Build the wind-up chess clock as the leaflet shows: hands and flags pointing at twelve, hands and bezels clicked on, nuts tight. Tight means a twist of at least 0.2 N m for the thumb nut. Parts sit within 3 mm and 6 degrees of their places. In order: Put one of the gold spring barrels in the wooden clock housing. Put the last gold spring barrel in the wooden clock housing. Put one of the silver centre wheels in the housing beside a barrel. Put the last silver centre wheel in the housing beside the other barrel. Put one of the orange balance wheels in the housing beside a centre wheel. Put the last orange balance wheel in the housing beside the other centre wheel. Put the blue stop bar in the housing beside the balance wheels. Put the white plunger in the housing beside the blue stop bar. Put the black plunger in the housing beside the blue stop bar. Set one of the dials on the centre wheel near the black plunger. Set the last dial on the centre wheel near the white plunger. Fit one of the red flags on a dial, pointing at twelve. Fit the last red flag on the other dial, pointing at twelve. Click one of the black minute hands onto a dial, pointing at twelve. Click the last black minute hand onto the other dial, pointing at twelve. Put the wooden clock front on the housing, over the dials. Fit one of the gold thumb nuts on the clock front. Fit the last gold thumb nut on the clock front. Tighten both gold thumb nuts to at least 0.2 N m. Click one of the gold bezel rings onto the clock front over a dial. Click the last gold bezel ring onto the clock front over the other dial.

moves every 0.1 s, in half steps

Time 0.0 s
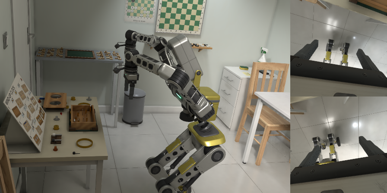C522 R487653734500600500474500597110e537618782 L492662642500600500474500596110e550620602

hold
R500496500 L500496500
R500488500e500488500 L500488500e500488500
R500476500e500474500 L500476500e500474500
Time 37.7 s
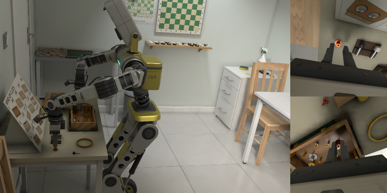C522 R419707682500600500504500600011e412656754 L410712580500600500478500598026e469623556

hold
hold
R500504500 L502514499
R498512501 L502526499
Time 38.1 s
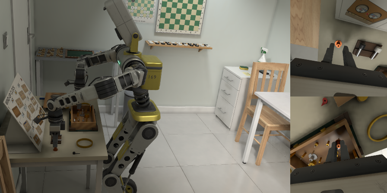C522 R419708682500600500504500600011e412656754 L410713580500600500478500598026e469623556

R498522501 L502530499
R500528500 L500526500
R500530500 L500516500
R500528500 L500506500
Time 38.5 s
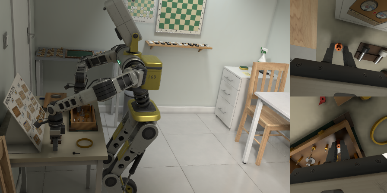C522 R419713682500600500504500600011e413658754 L410718580500600500478500598026e467626557

R500516500
R500506500
hold
L500500500500500500474
hold
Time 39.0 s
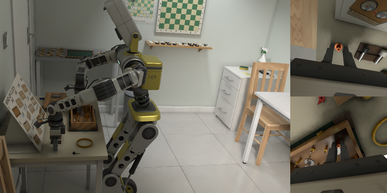C522 R419715682500600500504500600011e414659754 L410718580500600500478500598017e467626557

hold
hold
L500496500
L500478500
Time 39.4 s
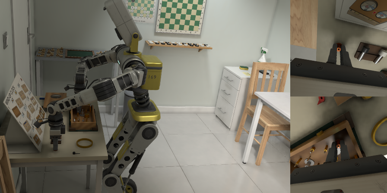C522 R419715682500600500504500600011e414659754 L410718580500600500478500598011e467626557

L500458500
L500452500
L500458500
L500476500
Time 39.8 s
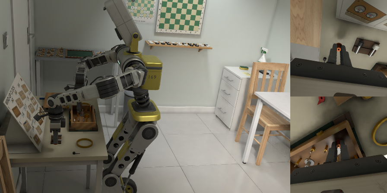C522 R419715682500600500504500600011e414659754 L410709580500600500478500598011e470622555

hold
hold
R500502500499500498510
R500502500499500498507
R500500500500500500500
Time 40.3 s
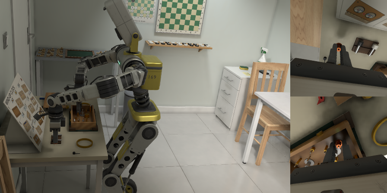C522 R419715682501600500504500600018e414659754 L410708580500600500478500598011e471622555

hold
R500494500 L501496502
R500474500 L501476506
R498448501500504500500 L504454518
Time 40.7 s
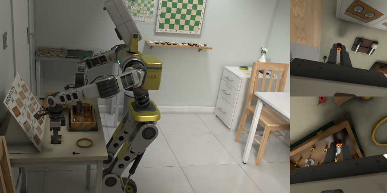C522 R419713682500600500504500600018e413658754 L410706580500600500479500598011e471621555

R492434506500520500500 L509454549e499476503
R482434513500538500505 L515468579e484478509
R461458526500556500500 L517484597e467480519
R441484539500570500500 L520494603e460490522
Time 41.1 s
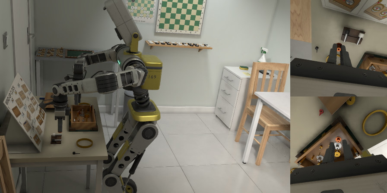C522 R414701685500600500530501596023e412653757 L413699595500600500478500598011e468617557

R431500546500576500500 L520500605e453494527
R429504547500578500500 L520498605e447492534
R429504547500578500500 L520500605e444492540
R429504547500576500500 L520500605
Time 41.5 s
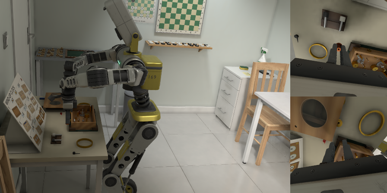C522 R399701695500600500577500564023e416652765 L417698617500600500478500598011e457615564

R429504547500576500500 L520500605
R429504547500576500500 L520498603
R431502546500576500500 L520500603
R431502546501576502500 L520502603e443500574
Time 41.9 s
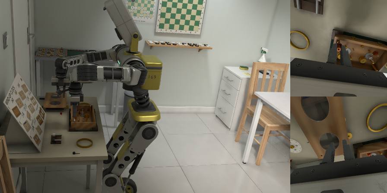C522 R384702705501600499599499513023e418651769 L421698639500600500478500598011e444615577

R429502547501576502500 L518514595e447506578
R429504547501578502500 L516528580
R429504547500578500500 L510542546
R430504544500576500500 L503544516
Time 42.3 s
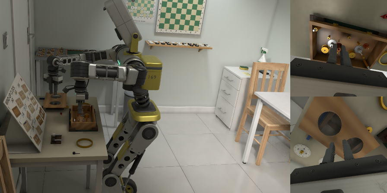C522 R369702715500600500590499456023e417651769 L425704656500600499478501598011e434619591

R430502544501576502500 L500528500
R431502546501576502500 L499510498
R431504546501576502500
R434510545500572500500
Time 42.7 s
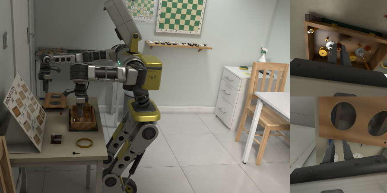C522 R356703724500600499558500419023e414650764 L424707656500600500478500598011e434621592

R454520529500558500500
R476528515501542502500
R492520506501522502500
R498508501
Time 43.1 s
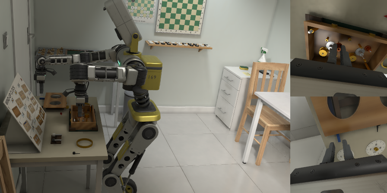C522 R347708729500600499522499402023e413651760 L424708656500600500478500598011e434621592

hold
hold
R500516500502500499500e504498494 L500504500
R500530500 L502512499
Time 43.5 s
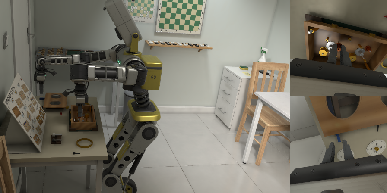C522 R347709729500600500521500402023e413651760 L424708656500600500478500598011e434621592

R502538499500502500500 L502522499
R500538500 L500528500
R500534500 L500528500
R500530500 L500528500
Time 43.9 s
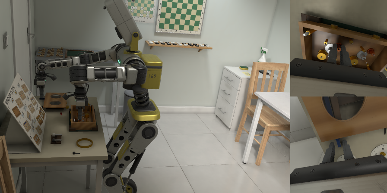C522 R348717729500600500520500402023e413653758 L425713656500600500478500598011e433624593

R500518500 L500518500
hold
hold
hold
R500500500500500500477
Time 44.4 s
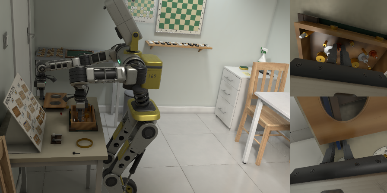C522 R348719729500600500520500402023e413654757 L424715656500600500478500598011e433625593

hold
hold
hold
R499500507
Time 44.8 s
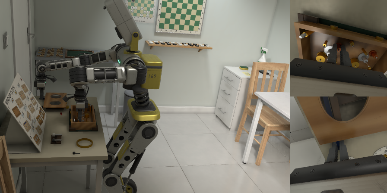C522 R348719729500600500521500402008e413654757 L425715656500600500478500598011e433625593

R495498522
R492498532
R493496534
R493496534
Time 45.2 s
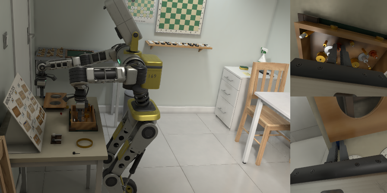C522 R346718736500600500520500402008e414653759 L425715656500600500478500598011e433625593

R492498532
R493490523
R497472512
R499456503
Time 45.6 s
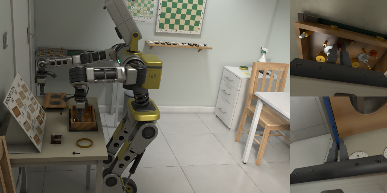C522 R345714740500600500520500402008e414651761 L425715656500600500478500598011e433625593

R500448500
R502448499
R500456500
R500474500
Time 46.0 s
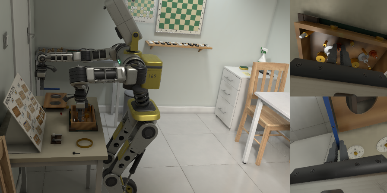C522 R345705740500600500520500402008e414648763 L425715656500600500478500598011e433625593

R500490500
hold
hold
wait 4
R512482488500490500500 L500500500500500500510
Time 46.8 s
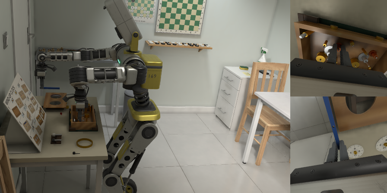C522 R345704740500600500520500402008e413647763 L425715656500600500478500598011e433625593

R526468471500478500500 L500500500500500500507
R544472447500468500500
R561490427500462500500
R570498416499460498500
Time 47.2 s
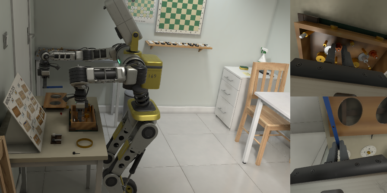C522 R352699732499600500537500407008e416647768 L425715656500600500478500598018e433625593

R573498413499458498500 L500496500
R571496414499458498500 L500474500
R572496415499460498500 L499448498
R572498415499460498500 L496430486
